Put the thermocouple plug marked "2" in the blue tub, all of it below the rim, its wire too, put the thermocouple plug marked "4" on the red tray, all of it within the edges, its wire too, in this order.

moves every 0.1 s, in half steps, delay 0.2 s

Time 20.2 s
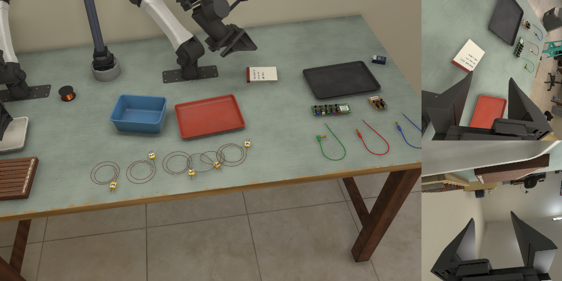C549 R331693430519516403597513521075 L524685509563576485534455418075

hold
L497496497496490499500
L492488492487474499497
L482488464476462502500
L472490427462452506493
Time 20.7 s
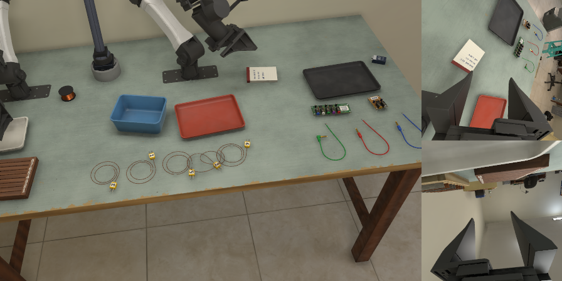C549 R331693430519516403597513521075 L524685509563576484535454418072

L466490391443442511500
L461498366426434516493
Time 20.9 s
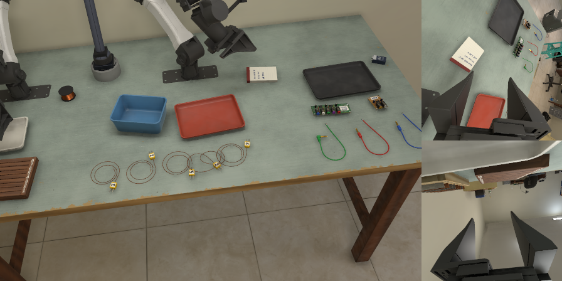C549 R331693430519516403597513521075 L522686505562577484538453421065

L457508356417426523500
L454512349412422526494
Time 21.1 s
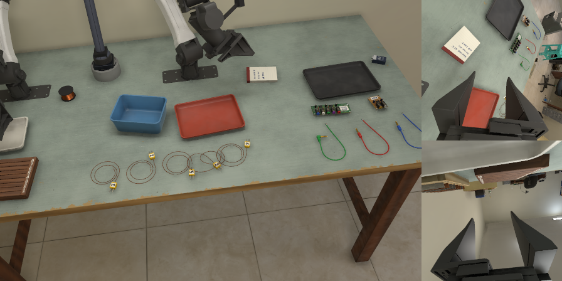C549 R331693430519516403597513521075 L519686496560578482545448427058

L450518348411422533500
L445520351413422538494
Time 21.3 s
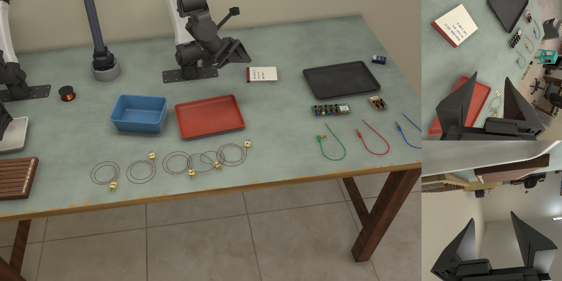C549 R331693430519516403597513521075 L515688486558579479557443441052

L443522354416424542500
L441524352421426544494
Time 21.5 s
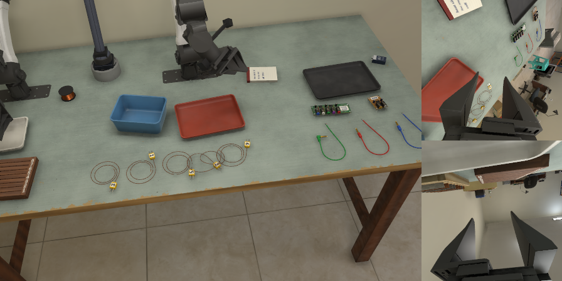C549 R331693430519516403597513521075 L512690476556579475569439460046

L440526350424428548500
L440528350426430549494
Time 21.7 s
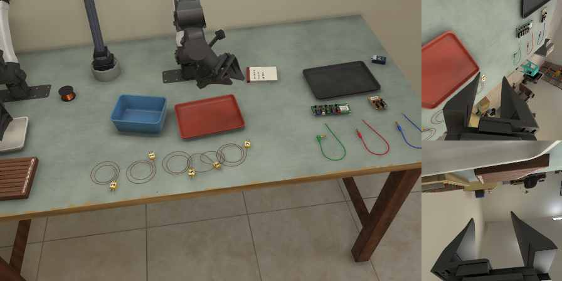C549 R331693430519516403597513521075 L509692468554579472578440481040

L440530350428430549500
L438534349431432550496
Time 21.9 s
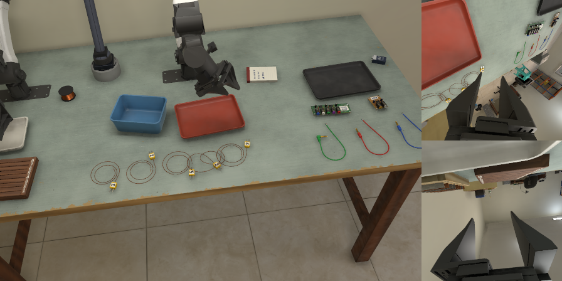C549 R331693430519516403597513521075 L505694459551580468585447502034

L439540345433432551500
L439546338433432551500
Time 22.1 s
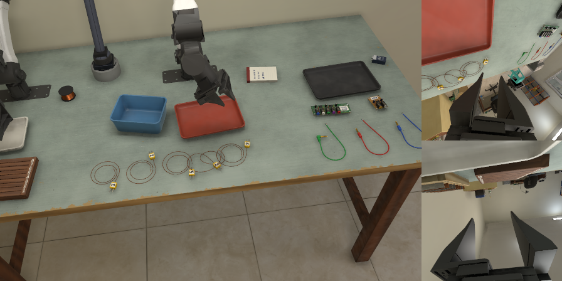C549 R331693430519516403597513521075 L502697451548580465588457521030

L444550339437436550500
L449556346444442546500
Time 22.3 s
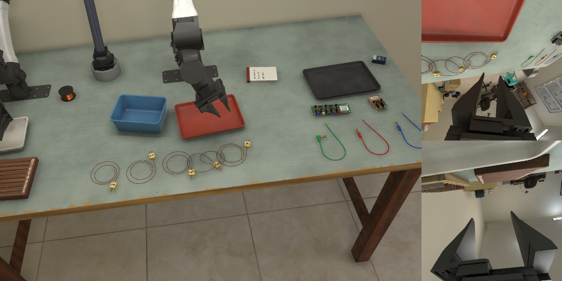C549 R331693430519516403597513521075 L498700442545581462587469538030

L458554368457454539500
L470548398469468529500
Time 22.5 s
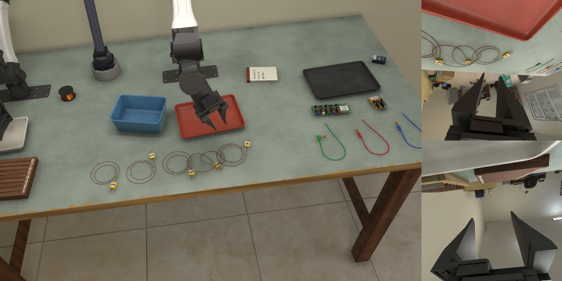C549 R331693430519516403597513521075 L495705433543581459583483553030

L478534427479480520500
L484518450485488512500
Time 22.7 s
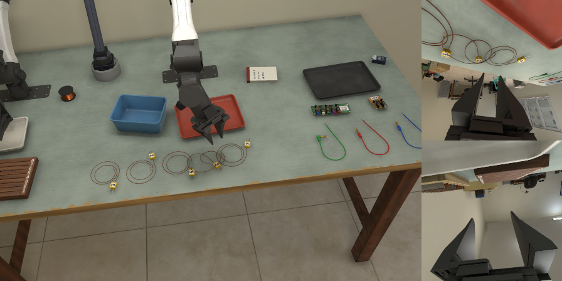C549 R331693430519516403597513521075 L493710425541581458578494562030

hold
hold
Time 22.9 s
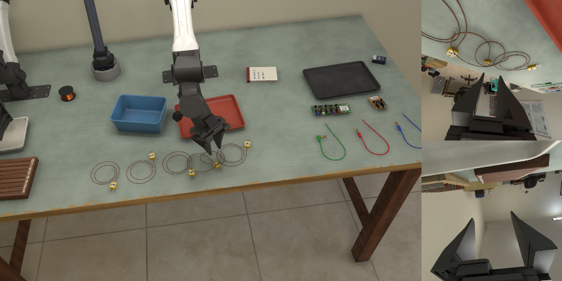C549 R331693430519516403597513521075 L492713422539581457575499566030

hold
hold
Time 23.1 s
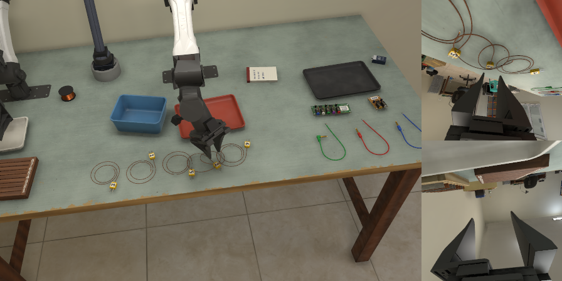C549 R331693430519516403597513521075 L492714421539581457574500568030

hold
hold
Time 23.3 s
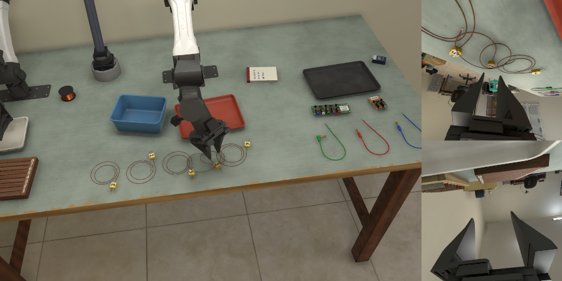C549 R331693430519516403597513521075 L492713421539581456573501568030

L495522474489498507505
L499546473484496511500
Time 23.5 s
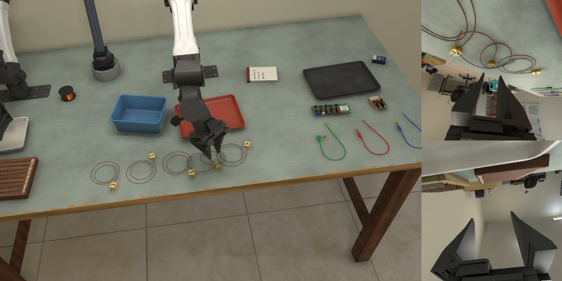C549 R331693430519516403597513521075 L492713421539581456573501568030

L501562475485496512500
L505574486491496513500
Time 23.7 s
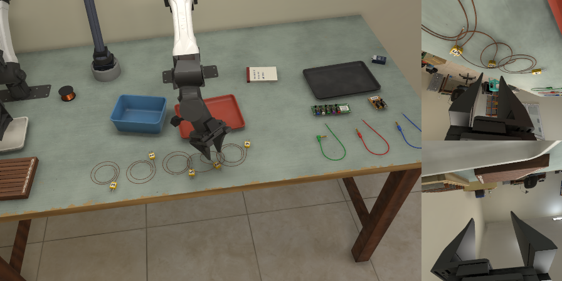C549 R331693430519516403597513521075 L492713419539580455573503568035

L507570496498498509500
L511552495500498506500
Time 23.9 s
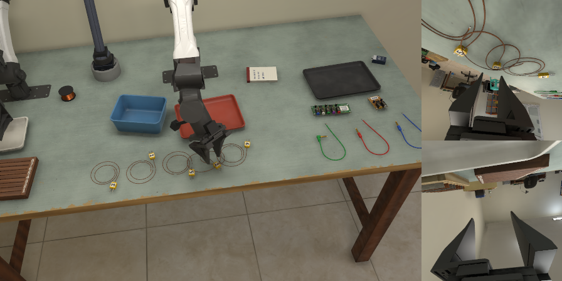C549 R331693430519516403597513521075 L492718418537580453573507568035

L509534493499498504500
hold
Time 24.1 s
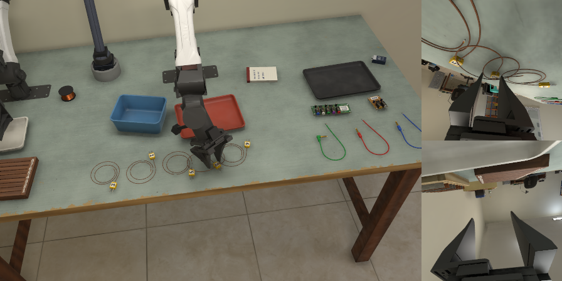C549 R331693430519516403597513521075 L492722418536581453572507569035

hold
L502524501503500503490
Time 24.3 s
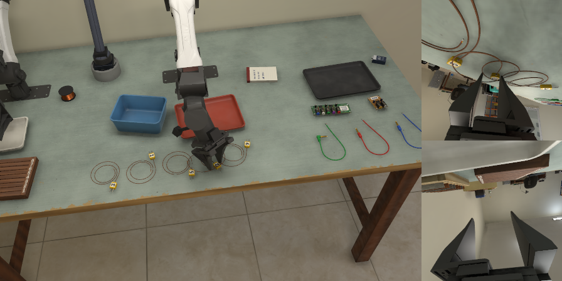C549 R331693430519516403597513521075 L493722417537580452572508569035

L502524501503500503490
L501524502503500503490
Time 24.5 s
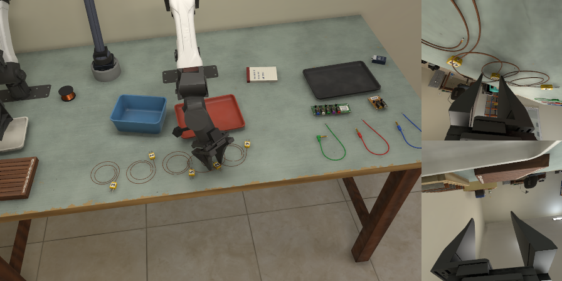C549 R331693430519516403597513521075 L493722417537580452572508569026

L501524502503500503490
L499524502503500503492
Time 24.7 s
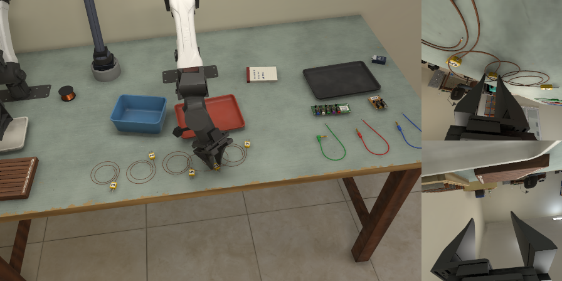C549 R331693430519516403597513521075 L493722417537580452572508569016

L499524504503500503492
L499524504503500503492
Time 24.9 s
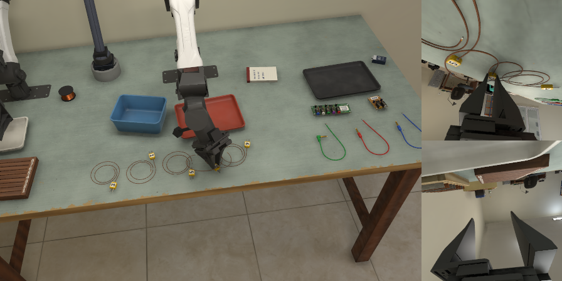C549 R331693430519516403597513521075 L493722417537580452572508569015

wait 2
L489486511505498503500
L477448521506496500500
L468414527508496500500
L465382532510496499500
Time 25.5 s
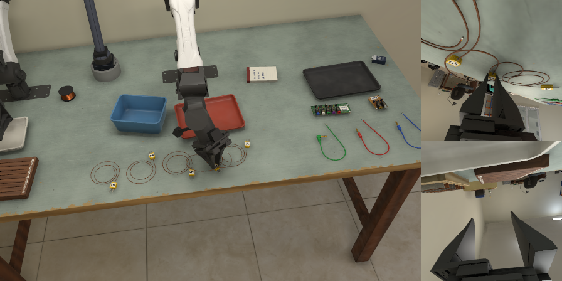C549 R331693430519516403597513521075 L492721417537580452572508569015

L470352521501498498500
L482340509495498497500
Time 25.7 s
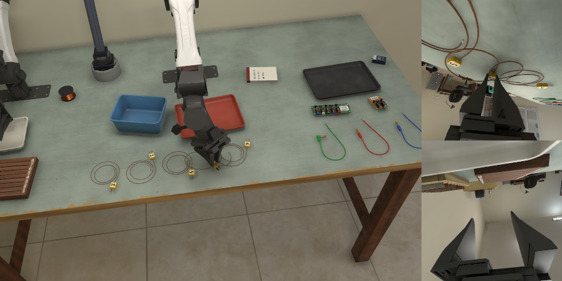C549 R331693430519516403597513521075 L490717420536582456572505569015

L494354502491496496500
L501378498491496496500
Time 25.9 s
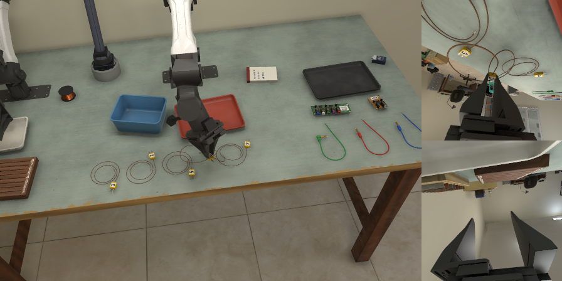C549 R331693430519516403597513521075 L488706419536581454572507569015

L502416499
hold
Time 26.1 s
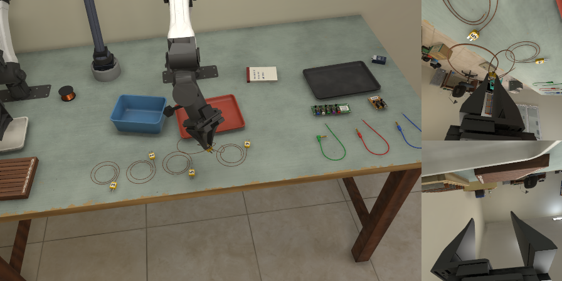C549 R331693430519516403597513521075 L488697418537579451572509569015

L498468509
hold
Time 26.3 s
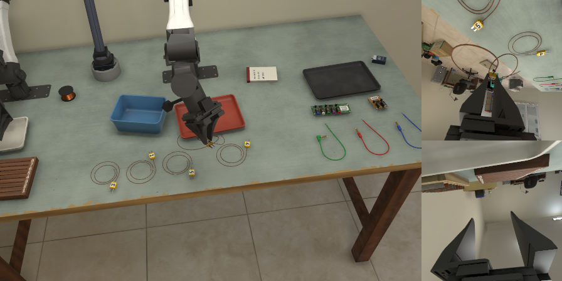C549 R331693430519516403597513521075 L488693417537579450572509569015

hold
hold
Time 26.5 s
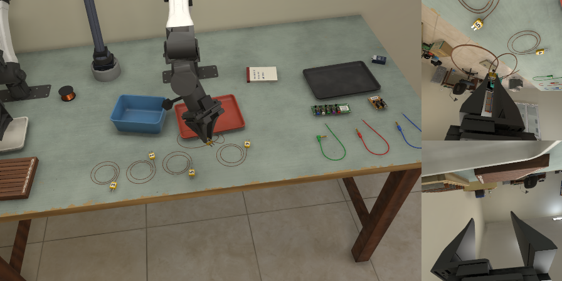C549 R331693430519516403597513521075 L488693418537579452572508569015

hold
hold
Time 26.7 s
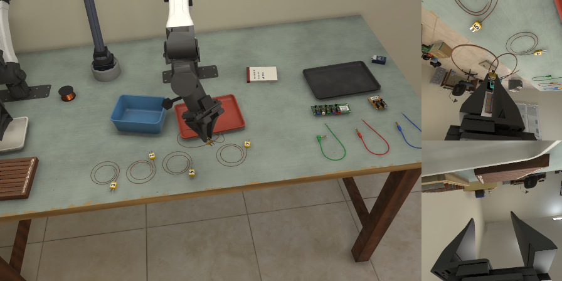C549 R331693430519516403597513521075 L488694418537580452572508569015

L486488525499494498500
L469500554506492498500
L438504583508496500500
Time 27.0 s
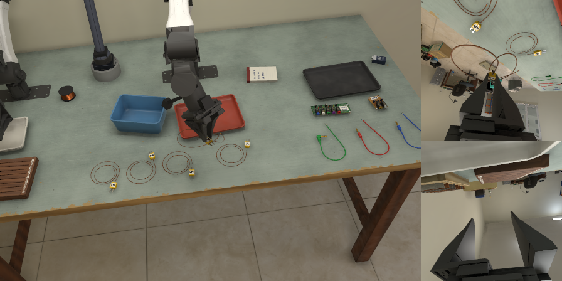C549 R331693430519516403597513521075 L488694419537580453572508569015

L408508612512500499500
L391506625515506500500
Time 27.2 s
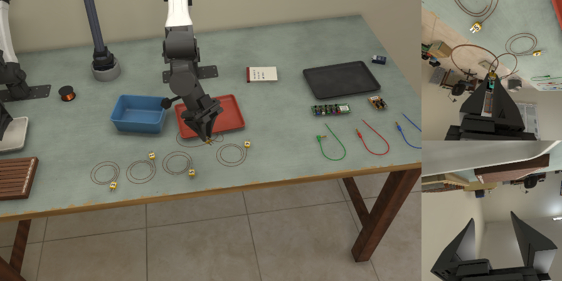C549 R331693430519516403597513521075 L486694421538580453571507570015

L385500627512512499500
L389498626512514499500
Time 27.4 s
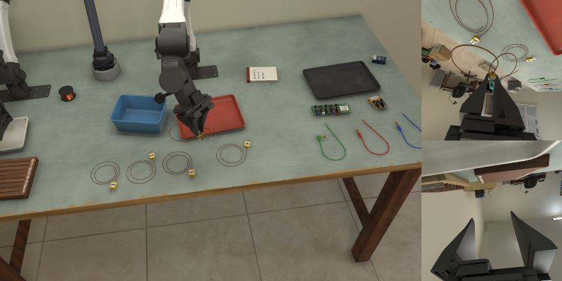C549 R331693430519516403597513521075 L477695429536582455574505568015

L393498625512514497500
L395502622512514497500
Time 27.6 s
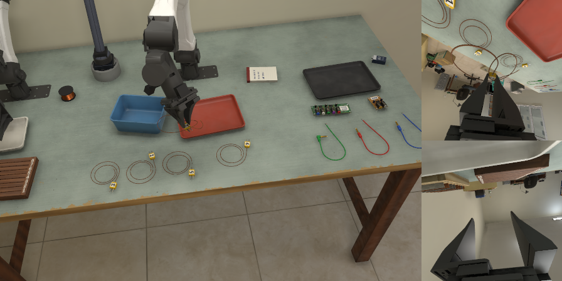C549 R331693430519516403597513521075 L468694437533583454577504563015

L395504618510514497500
L398508613508514498500
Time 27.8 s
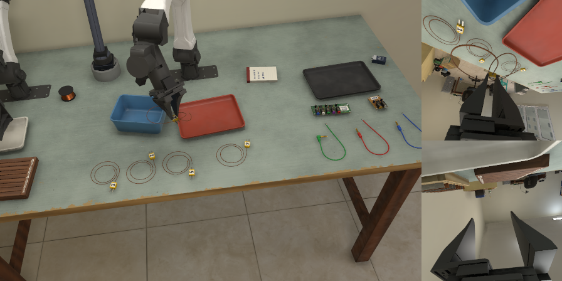C549 R331693430519516403597513521075 L459694444530584454581503559015

L404512605505514496500
L422512588505512495500
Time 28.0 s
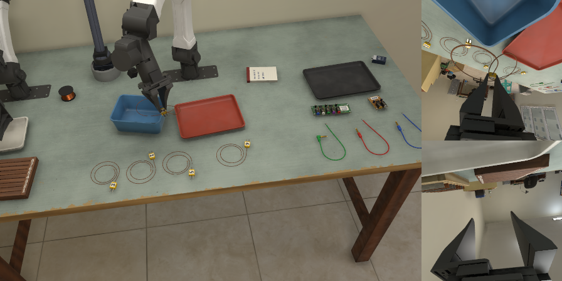C549 R331693430519516403597513521075 L450694452526585454585503553015

L444514567503510495500
L472512543503504495500
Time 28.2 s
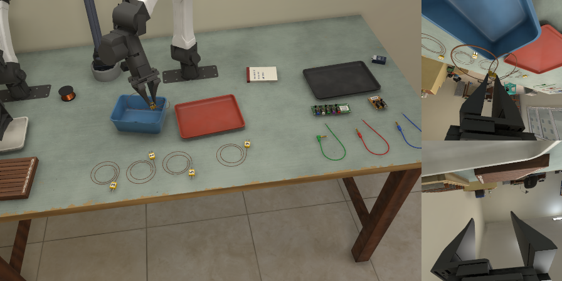C549 R331693430519516403597513521075 L442695459523585453588502548015

hold
hold
